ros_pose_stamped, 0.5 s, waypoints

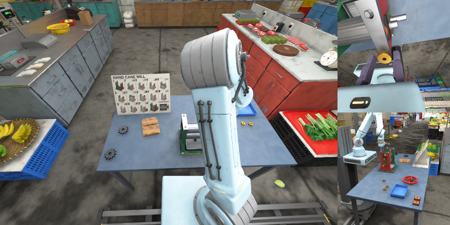R 397 -93 247, 0 0 -100, 7 -100 0, 40. Base. Head 0 49. Camera 17 185 779, 65 0 -76, 0 -100 0
pose: {position: {x: 0.3973, y: -0.0928, z: 0.2469}, orientation: {x: 0.999, y: 0.037, z: 0.001, w: 0.001}}
gripper: {position: 0.0402}
base: {forward: 0.0000, left: 0.0000, turn_left: 0.000}
head: {pan: -0.002, tilt: 0.860}

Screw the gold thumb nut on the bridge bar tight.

pose: {position: {x: 0.4127, y: -0.0842, z: 0.2479}, orientation: {x: 0.862, y: 0.508, z: 0.001, w: 0.000}}
base: {forward: -0.0001, left: 0.0000, turn_left: 0.000}
